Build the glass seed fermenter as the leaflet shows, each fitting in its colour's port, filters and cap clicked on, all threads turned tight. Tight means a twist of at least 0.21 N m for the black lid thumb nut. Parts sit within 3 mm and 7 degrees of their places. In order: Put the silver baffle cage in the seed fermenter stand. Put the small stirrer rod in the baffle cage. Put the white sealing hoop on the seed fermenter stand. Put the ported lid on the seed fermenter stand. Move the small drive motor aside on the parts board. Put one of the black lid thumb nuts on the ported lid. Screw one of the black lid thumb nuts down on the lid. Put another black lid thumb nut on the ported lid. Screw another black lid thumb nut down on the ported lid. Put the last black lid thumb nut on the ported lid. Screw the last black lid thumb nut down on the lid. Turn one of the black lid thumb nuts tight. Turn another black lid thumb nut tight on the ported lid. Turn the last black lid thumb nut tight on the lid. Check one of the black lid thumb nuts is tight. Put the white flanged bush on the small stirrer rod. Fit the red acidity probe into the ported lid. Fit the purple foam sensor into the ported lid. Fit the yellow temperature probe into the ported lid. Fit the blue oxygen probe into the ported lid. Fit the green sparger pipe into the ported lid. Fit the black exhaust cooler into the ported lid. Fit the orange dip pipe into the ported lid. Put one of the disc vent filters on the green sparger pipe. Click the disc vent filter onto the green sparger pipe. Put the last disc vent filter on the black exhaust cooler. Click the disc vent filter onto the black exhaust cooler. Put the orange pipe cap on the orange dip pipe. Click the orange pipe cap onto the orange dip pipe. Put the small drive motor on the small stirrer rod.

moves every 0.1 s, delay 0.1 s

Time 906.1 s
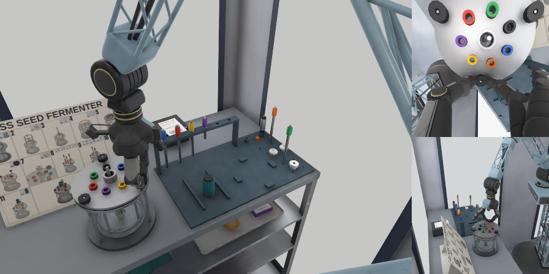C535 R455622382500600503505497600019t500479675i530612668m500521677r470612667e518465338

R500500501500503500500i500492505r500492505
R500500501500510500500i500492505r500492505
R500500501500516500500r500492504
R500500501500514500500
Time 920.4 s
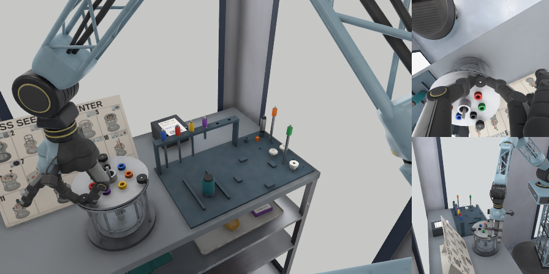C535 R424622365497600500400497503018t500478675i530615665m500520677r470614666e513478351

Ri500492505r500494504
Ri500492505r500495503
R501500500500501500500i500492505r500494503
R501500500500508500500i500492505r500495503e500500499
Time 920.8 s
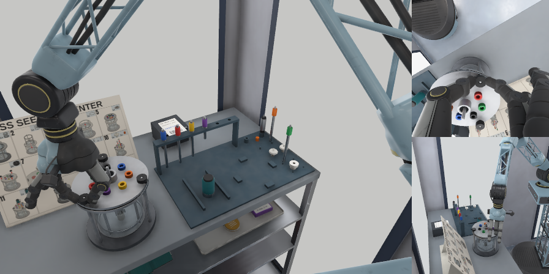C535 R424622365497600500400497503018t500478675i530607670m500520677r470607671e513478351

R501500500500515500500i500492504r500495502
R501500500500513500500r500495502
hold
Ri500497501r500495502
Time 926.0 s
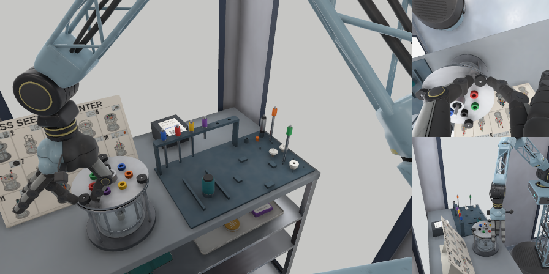C535 R424621365497600499402497481024t500475676i530625657m500522678r470625657e515480355

R501502500500512500500t500518492i500495504m500470485r500495504
R501501500500516500500t500531485i500492506m500454473r500493506
R501501500500515500500t500531484i500492506m500453470r500492506
R501500500500510500500t500532484i500492506m500452470r500492506
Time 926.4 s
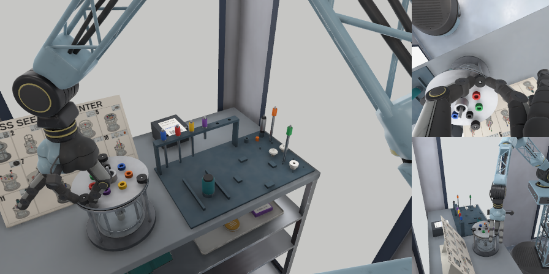C535 R424622365497600500400497497019t500477674i530618662m500520677r470620661e514479353

Ri500492506r500492506
Rt500531485i500492505r500492505
Ri500492505r500492505
Ri500492505r500492505
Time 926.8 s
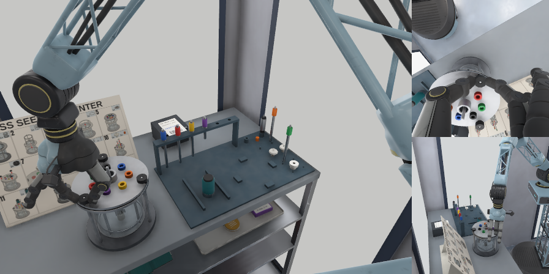C535 R424622365496600500400496503019t500478674i530609669m500520677r470609669e513478352

Ri500492505r500492505
R501500500500502500500i500492505r500492505
R501500500500509500500i500493504r500494503
R501500500500516500500
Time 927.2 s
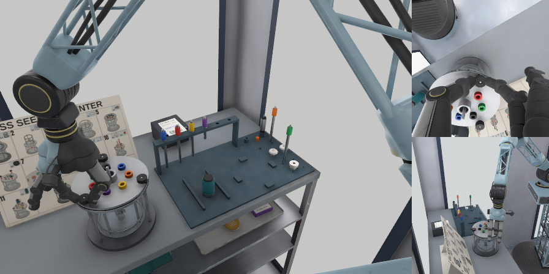C535 R424622365496600500400496504019t500478674i530600674m500520677r470600674e513478352

R501500500500513500500
R501500500500507500500i500499500r500498501
hold
hold
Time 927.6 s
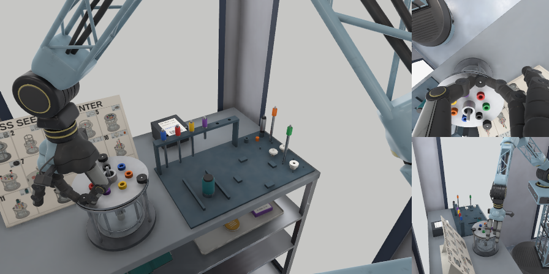C535 R424622365496600500402496517019t500478674i530597676m500520677r470597676e512477349

R501500500500509500500i500498501m500451470r500498500
R501500500500516500500
R501500500500514500500
hold
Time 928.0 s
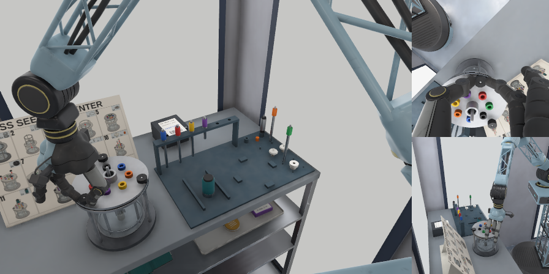C535 R424622365496600501405496529019t500478674i530595676m500520677r470594676e511476348

hold
R501500500500510499500e498500498
R501500500500517499500
R501500500500514500500
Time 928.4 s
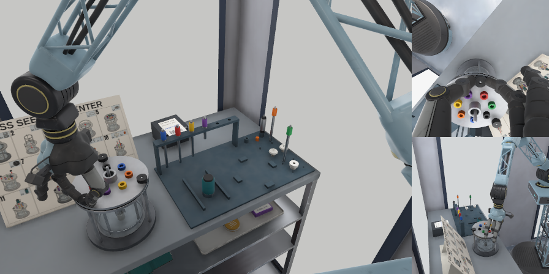C535 R424622365497600501409497541019t500478674i530595677m500520677r470595676e510476346

hold
hold
R501500500500510499500
R501500500500517499500
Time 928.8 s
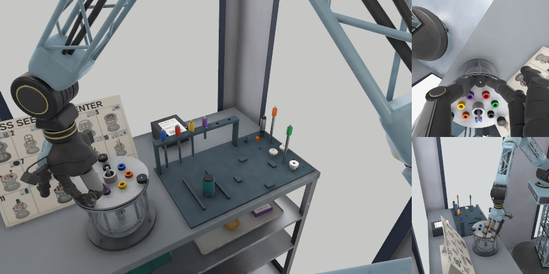C535 R424622365497600502412496548019t500478674i530595677m500520677r470595676e509475345

R501500500500515500500
hold
hold
R501500500500508499500
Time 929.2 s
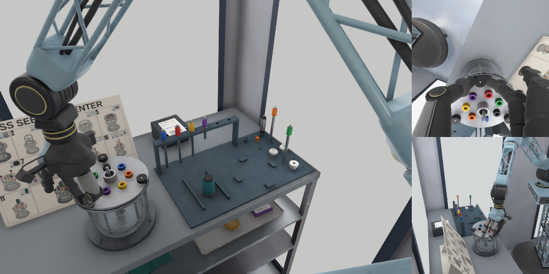C535 R424622365497600502418496557019t500478674i530595677m500520677r470595676e508475344

R501500500500514499500
R501500500500513500500
hold
hold
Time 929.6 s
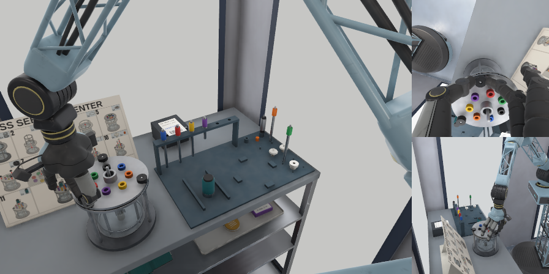C535 R424622365497600502426496567019t500478674i530595677m500520677r470595676e507474342

Rt500523490m500461480
Rt500508497m500486495
Rt500499500m500499500
Rm500501500
R501500500t500499500
Rt500499500
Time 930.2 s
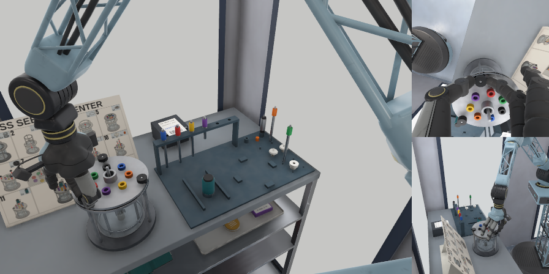C535 R424622365497600502426496568023t500476674i530595677m500523678r470595676e507474342

Rt500497500i500502499m500501499r500502499
Rt500495500m500503499
Rt500495500
Rt500495500
R500500500500498500500
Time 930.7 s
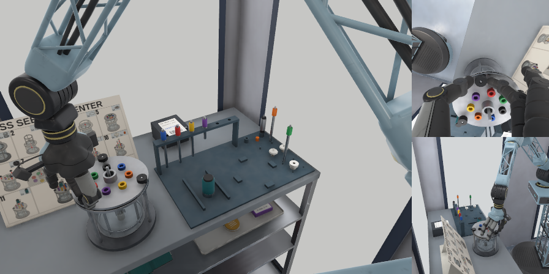C535 R424622365497600502427497568030t500472674i530596676m500526677r470596675e507474342

R500499500500489500500m500500501
R500497500500478500500
R501497500500467500500t500500501i500508496m500501501r500508496
R501497501500461500500i500517490r500518490
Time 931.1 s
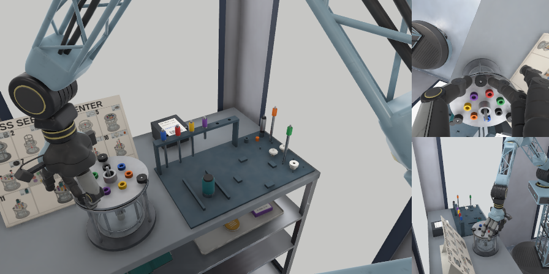C535 R424621365497600502414497552033t500470674i530596676m500527677r470596675e509475345

R501499500500459500500t500500501i500520488m500502500r500520488
R500499500500462501500t500499501i500516489r500515490
R500500500499471500500i500513490r500511492e512509518
R500499500500480500500i500509493r500508494
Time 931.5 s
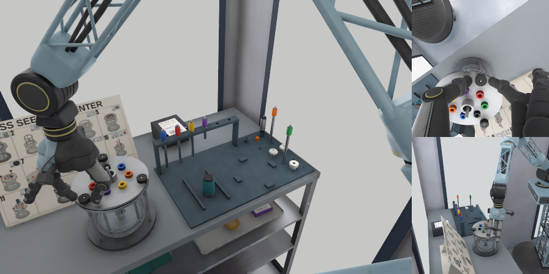C535 R424621365497600501400497505035t500470675i530615665m500528678r470615664e513477350

R500500501500488500500r500507495
R501500499500492500500
R501500500500496500500i500501499
R501500500500498500500
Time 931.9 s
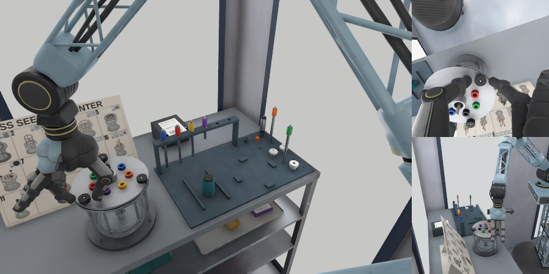C535 R424621365497600500402497482036t500469675i530623659m500529678r470625657e515479354

hold
hold
R500499500
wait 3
R500501500t500503500m500498500
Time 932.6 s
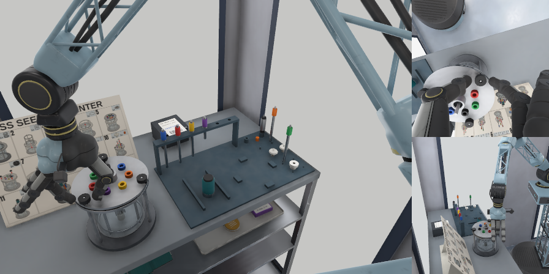C535 R424621365497600500402497481036t500469676i530623659m500529678r470625657e515479354

R499503500t500506500m500494500
Rt500509500m500491500
Rt500501500m500499500
R500500500500506500500t500509498i500499500m500487496r500498501
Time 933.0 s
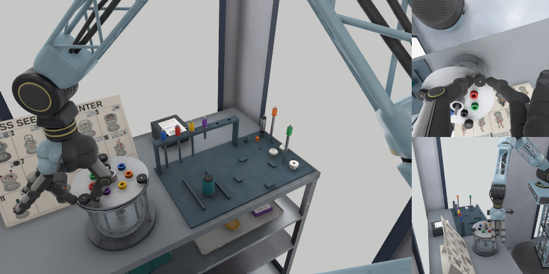C535 R424622365497600500402497481025t500475676i530623659m500523678r470625657e515480355

R500501500500512500500t500520492i500497503m500470486r500495504
R500501500500516500500t500533484i500494505m500453473r500493506
R501501500500515500500t500534483i500493505m500453471r500492506
R500501500500510500500i500492506m500453471r500492506
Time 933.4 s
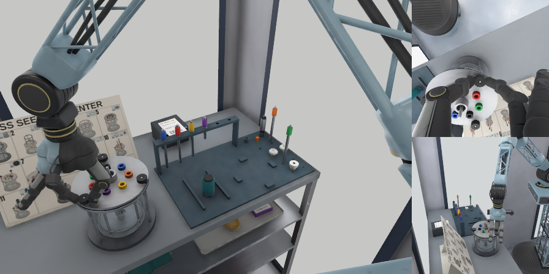C535 R424622365497600500400497500019t500477675i530617664m500520676r470618662e513479352

R500500500i500492506r500492506
Ri500492505r500492505
Rr500492505
Ri500497502r500492505
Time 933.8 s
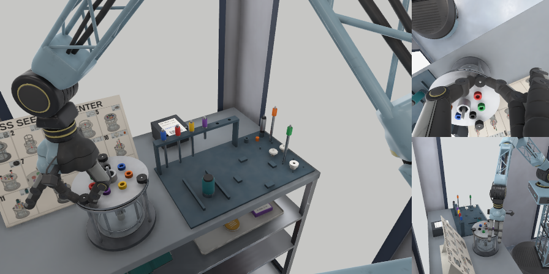C535 R424622365497600500400497502019t500477675i530606671m500520676r470608669e513478352

Ri500495503r500492505
Rt500526489m500462481r500495503
Rt500509497i500498501m500486495r500501499
Rt500499500i500502498m500500501r500505497
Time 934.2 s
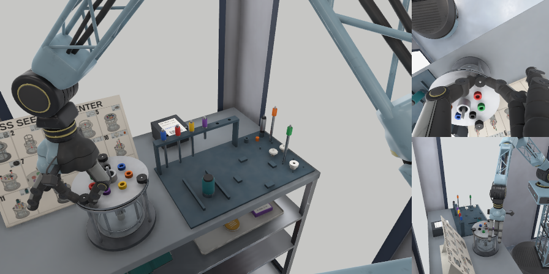C535 R424622365497600500400497502020t500477675i530603673m500520676r470601673e513478352

Rm500501500
hold
Rt500500499m500500499
Rt500498500i500501500m500502500
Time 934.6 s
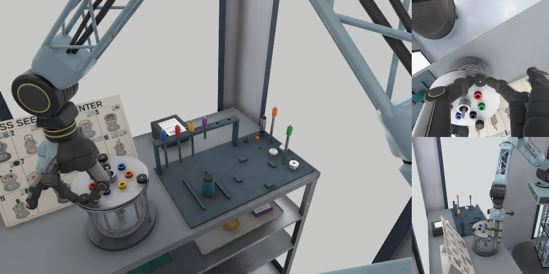C535 R424622365497600500400497503025t500475675i530605671m500523677r470606670e513478351

Rt500497500m500502500
Rt500497500
Rt500497500
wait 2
R501484500t500498500
R500468502500499500500
R500461513500495501500i500507495m500502500r500507495
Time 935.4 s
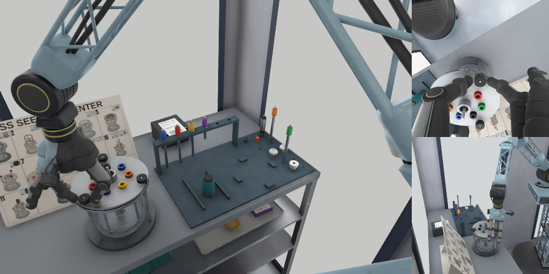C535 R424620365497600500400497503030t500471675i530606671m500525677r470606670e513477351

R501468528500489500500t500499501i500512491m500503501r500512491
R500483546499483500500t500499501i500513490m500504501r500514490e517514525
R500496556499478500500t500499501i500512491r500511492e513526534
R500503561500476500500i500508494r500507494e510532537
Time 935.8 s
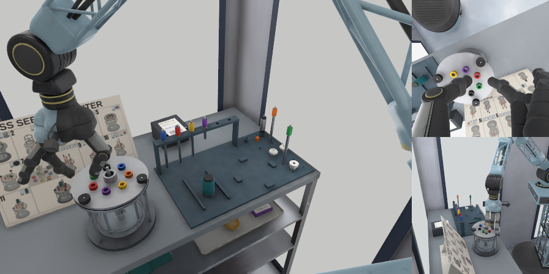C535 R423607378497600499401497485035t500470675i530617663m500528678r470619662e522479357

R500505560500477500500i500505496r500504497
R500509550500480500500i500502498
R500516539501485500500
R499519521501491501500
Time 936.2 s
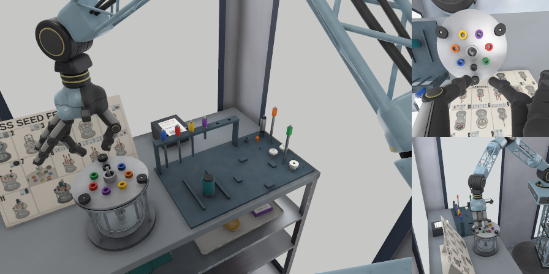C535 R423609398497600498409497458036t500469676i530623658m500528678r470624657e523489367

R499518507
R500513500
R500508499
R501505499
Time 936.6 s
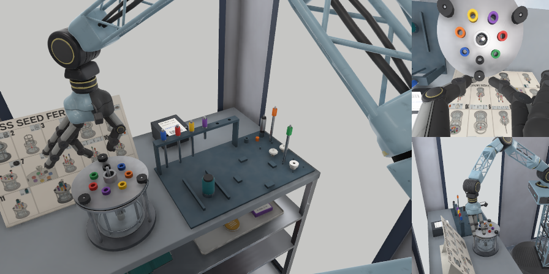C535 R423616404497600498413496451036t500469676i530624657m500528678r470624657e522495371

R501504499
hold
hold
hold
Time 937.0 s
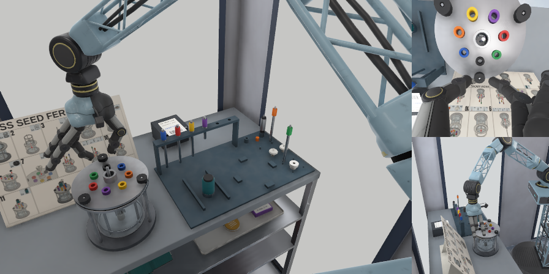C535 R423618404497600498413496451036t500469676i530624657m500528678r470624657e522496372

R501502500500493500500
R501505500500486500500
R501507500500483500500
R501506500500485500500
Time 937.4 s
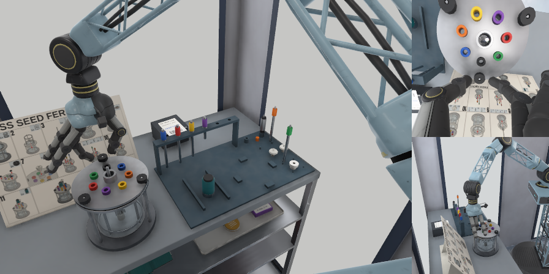C535 R423619404497600498418496444036t500469676i530624657m500528678r470624657e522497372

R501505500500490500500
R501504500500494500500
R501503500
R500502500
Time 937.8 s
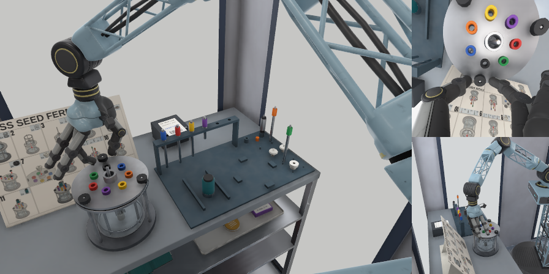C535 R423621404498600497428496431036t500469676i530624657m500528678r470624657e523499374

hold
R500501500
hold
Rt500499500
Rt500501500m500498500
R501500500t500505500m500495500
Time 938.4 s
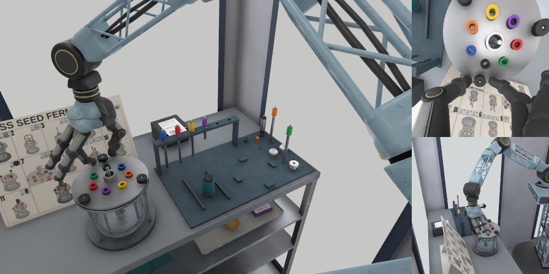C535 R423622404498600497428497431036t500469675i530624657m500528678r470624657e522500374

R501499500t500508500m500491500
Rt500511500m500495500
Rt500498500m500495500
R500500500500506500500t500504499m500491497
